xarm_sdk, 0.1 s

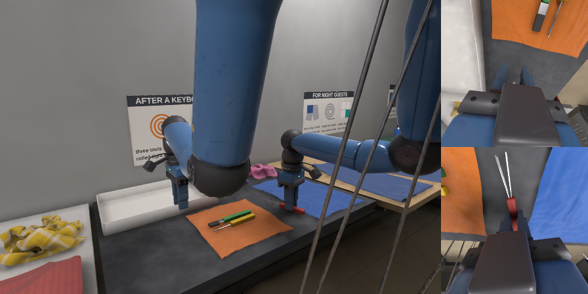R 393 -196 28, 0 0 -100, 26 -97 0, 15. L 503 156 91, 0 0 -100, -100 0 0, 30. Base. Camera -127 381 388, 84 -50 -20, -51 -86 -4
right.set_servo_cartesian([393.2, -196.2, 28.4, -179.8, 0.0, 14.9])
right.set_gripper_position(138)
left.set_servo_cartesian([502.6, 155.9, 91.0, 180.0, -0.1, -90.0])
left.set_gripper_position(274)
base.move(0.0, 0.0, 0.0)

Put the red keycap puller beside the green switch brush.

right.set_servo_cartesian([396.7, -190.7, 48.7, -179.8, 0.0, 16.2])
right.set_gripper_position(115)
left.set_servo_cartesian([502.5, 156.0, 91.1, 180.0, -0.1, -90.0])
